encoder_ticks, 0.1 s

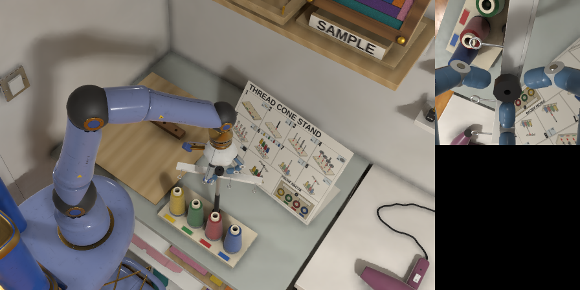R joints 43 10 7 110 -1 59 -39, 379 -238 265, 2 -1 -100, 100 6 2, 37, tips 0 -27 132, 23 13 133, -23 13 133. Torso joints 580. Base. Camera -275 -647 1439, 50 32 -80, 59 -81 4
2538,2160,2127,3302,2033,2715,1607,37,0,-27,132,23,13,133,-23,13,133,580,0,0,2048

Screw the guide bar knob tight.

2611,2167,2207,3296,2016,2721,1297,37,0,-27,132,23,13,133,-23,13,132,581,0,0,2048
